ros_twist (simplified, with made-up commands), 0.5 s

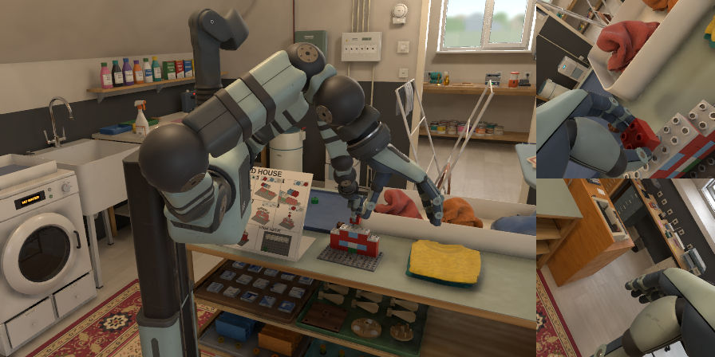R 435 -358 441, 0 0 -100, 100 0 0, 81, tips 13 -10 103, 18 89 104, 3 90 105, -11 90 102. L 436 346 131, 0 0 -100, -34 -94 0, 26, tips 14 -20 104, 20 -59 105, 6 -59 105, -8 -36 47. Base. Camera 311 -975 701, -12 94 -31, 99 12 -2

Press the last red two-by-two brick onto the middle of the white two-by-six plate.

right_twist: {linear: {x: 0.001, y: 0.001, z: 0.000}, angular: {x: 0.00, y: 0.00, z: 0.00}}
right_gripper: {position: 0.081}
right_thumb: {thumb_x: 0.000, thumb_y: 0.000, thumb_z: 0.000}
right_index: {index_x: 0.000, index_y: 0.000, index_z: 0.000}
right_middle: {middle_x: 0.000, middle_y: 0.000, middle_z: 0.000}
right_ring: {ring_x: 0.000, ring_y: 0.000, ring_z: 0.000}
left_twist: {linear: {x: 0.000, y: -0.009, z: -0.011}, angular: {x: 0.00, y: 0.00, z: 0.00}}
left_gripper: {position: 0.012}
left_thumb: {thumb_x: 0.000, thumb_y: 0.000, thumb_z: 0.000}
left_index: {index_x: 0.000, index_y: 0.000, index_z: 0.000}
left_middle: {middle_x: 0.000, middle_y: 0.000, middle_z: 0.000}
left_ring: {ring_x: 0.000, ring_y: 0.000, ring_z: 0.000}
cmd_vel: {linear: {x: 0.000, y: 0.000}, angular: {z: 0.000}}
